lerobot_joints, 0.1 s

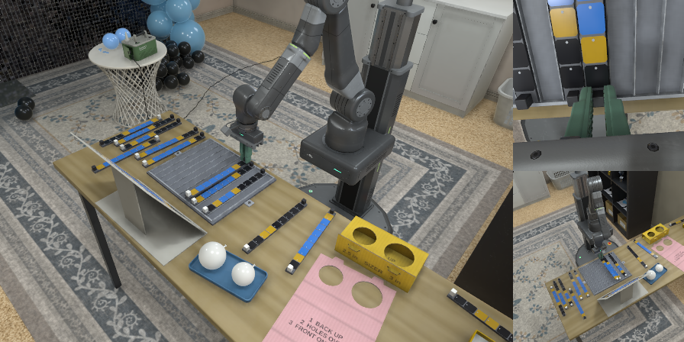R joints 13 33 105 1 40 -14, 441 -154 36, 4 0 -100, 2 -100 0, 11. Torso joints 337. Base. Camera 1175 572 841, -57 -52 -64, -69 72 2
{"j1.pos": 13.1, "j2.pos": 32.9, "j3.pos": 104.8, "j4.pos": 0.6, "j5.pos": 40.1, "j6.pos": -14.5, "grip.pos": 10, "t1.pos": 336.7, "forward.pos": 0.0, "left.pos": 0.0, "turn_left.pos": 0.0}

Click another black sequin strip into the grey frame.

{"j1.pos": 13.1, "j2.pos": 33.5, "j3.pos": 104.9, "j4.pos": 0.7, "j5.pos": 39.8, "j6.pos": -14.8, "grip.pos": 0, "t1.pos": 336.7, "forward.pos": 0.1, "left.pos": 0.2, "turn_left.pos": 0.0}
